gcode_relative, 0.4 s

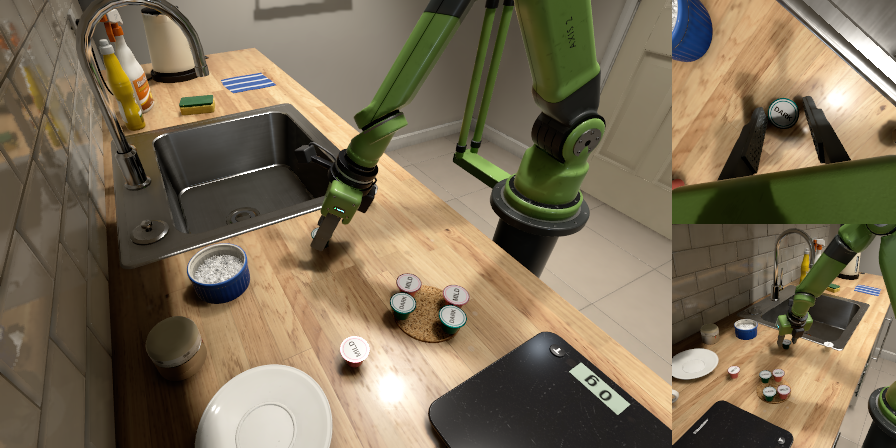R 404 -109 23, 32 -23 -92, -59 -81 0, 47. Camera 591 347 457, -33 -69 -64, -89 45 -2

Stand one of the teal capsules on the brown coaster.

G91 G1 X0.0 Y0.0 Z0.0 A0.0 B0.0 C0.0 S31.0
